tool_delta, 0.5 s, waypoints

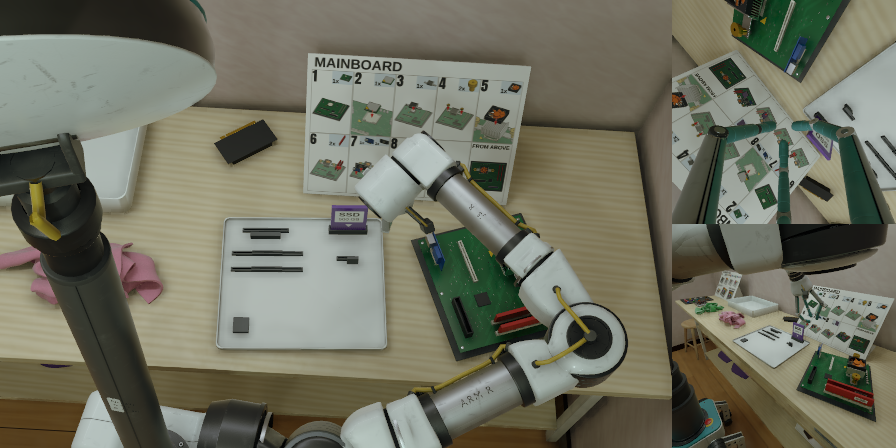R 146 1307 779, 14 87 48, -94 27 -22, 27, tips 0 -20 200, 17 10 199, -17 10 200. Base. Camera 1472, 3 88 48, 100 -3 0

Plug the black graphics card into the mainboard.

R500500500500500500500t500500500i500499500m500500500 B540576499
